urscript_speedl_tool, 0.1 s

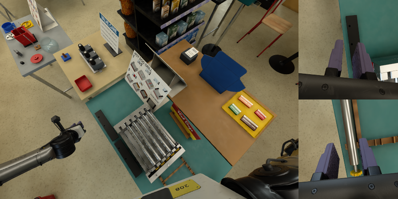R 383 828 -284, -46 82 -34, -59 0 80, 36. L -391 642 93, -24 78 57, 92 0 39, 20. Base. Head -17 69. Camera 942, 0 93 36, 100 0 0

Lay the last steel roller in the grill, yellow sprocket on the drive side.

speedl(in_tool([0.101, -0.001, 0.204, 0.11, 0.06, -0.04]), a=5) # right
rq_move(157) # right
speedl(in_tool([0.000, 0.000, 0.000, 0.00, 0.00, 0.00]), a=5) # left
rq_move(202) # left
set_base([0.000, 0.000, 0.00])
set_head([0.00, 0.00])
